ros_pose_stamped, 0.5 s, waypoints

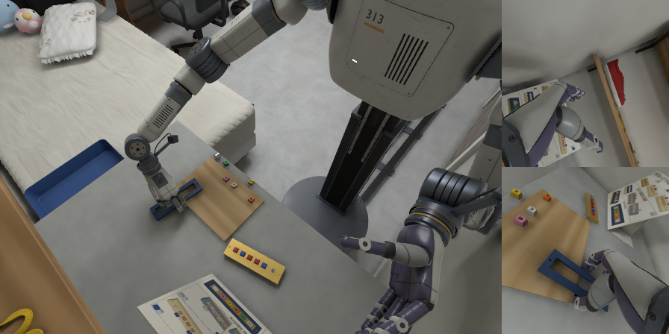R 543 -347 802, -1 -4 -100, 18 98 -4, 62, tips 15 8 124, 23 86 125, 6 85 125, -10 40 66, -21 39 59. L 526 191 1257, 79 -59 14, -61 -75 26, 96, tips 15 12 123, 21 -106 124, 4 -106 125, -13 -107 122, -28 -104 102. Base. Camera 652 135 1642, -37 -38 -85, -68 73 -3
right_pose: {position: {x: 0.5427, y: -0.3474, z: 0.8021}, orientation: {x: -0.089, y: -0.996, z: 0.018, w: 0.003}}
right_gripper: {position: 0.0625}
right_thumb: {thumb_x: 0.0150, thumb_y: 0.0082, thumb_z: 0.1243}
right_index: {index_x: 0.0233, index_y: 0.0860, index_z: 0.1254}
right_middle: {middle_x: 0.0060, middle_y: 0.0854, middle_z: 0.1249}
right_ring: {ring_x: -0.0099, ring_y: 0.0402, ring_z: 0.0658}
right_little: {little_x: -0.0214, little_y: 0.0392, little_z: 0.0594}
left_pose: {position: {x: 0.5257, y: 0.1914, z: 1.2568}, orientation: {x: 0.644, y: -0.121, z: 0.678, w: 0.332}}
left_gripper: {position: 0.0960}
left_thumb: {thumb_x: 0.0150, thumb_y: 0.0120, thumb_z: 0.1231}
left_index: {index_x: 0.0211, index_y: -0.1056, index_z: 0.1242}
left_middle: {middle_x: 0.0040, middle_y: -0.1062, middle_z: 0.1253}
left_ring: {ring_x: -0.0126, ring_y: -0.1069, ring_z: 0.1215}
left_little: {little_x: -0.0282, little_y: -0.1044, little_z: 0.1022}
base: {forward: 0.0000, left: 0.0000, turn_left: 0.000}

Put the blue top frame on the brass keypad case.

right_pose: {position: {x: 0.5428, y: -0.3472, z: 0.7991}, orientation: {x: -0.089, y: -0.996, z: 0.018, w: 0.002}}
right_gripper: {position: 0.0526}
right_thumb: {thumb_x: 0.0151, thumb_y: 0.0140, thumb_z: 0.1242}
right_index: {index_x: 0.0233, index_y: 0.0810, index_z: 0.1254}
right_middle: {middle_x: 0.0060, middle_y: 0.0804, middle_z: 0.1249}
right_ring: {ring_x: -0.0095, ring_y: 0.0402, ring_z: 0.0658}
right_little: {little_x: -0.0212, little_y: 0.0392, little_z: 0.0596}
left_pose: {position: {x: 0.5255, y: 0.1914, z: 1.2570}, orientation: {x: 0.644, y: -0.121, z: 0.678, w: 0.332}}
base: {forward: -0.0001, left: 0.0000, turn_left: 0.000}
